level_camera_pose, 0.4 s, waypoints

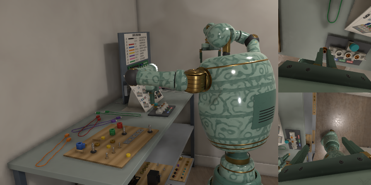R 477 205 1669, 0 100 0, 100 0 -4, 110. L 61 433 1522, 0 100 0, 37 0 93, 12. Base. Camera 537, -1 23 97, 100 6 0
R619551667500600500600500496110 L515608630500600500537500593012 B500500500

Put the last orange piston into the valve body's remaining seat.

L528613645501600501536499593000
